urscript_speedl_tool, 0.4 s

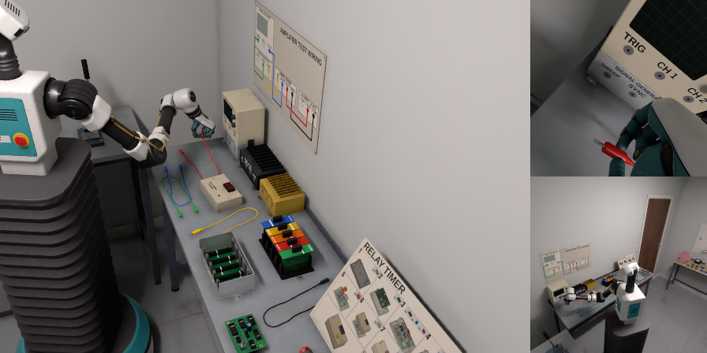R -234 1126 1839, -19 98 -4, 90 19 39, 0, tips 17 35 106, 19 56 108, 7 44 64, -10 41 57, -21 41 52. Base. Camera 1207, 2 58 81, 100 -3 0

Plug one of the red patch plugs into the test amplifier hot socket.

speedl(in_tool([-0.150, 0.005, -0.148, 0.51, 0.11, 0.61]), a=5)
rq_move(255)
set_thumb([0.000, 0.000, 0.000])
set_index([0.000, 0.000, 0.000])
set_middle([0.000, 0.000, 0.000])
set_ring([0.000, 0.000, 0.000])
set_little([0.000, 0.000, 0.000])
set_base([0.000, 0.000, 0.000])
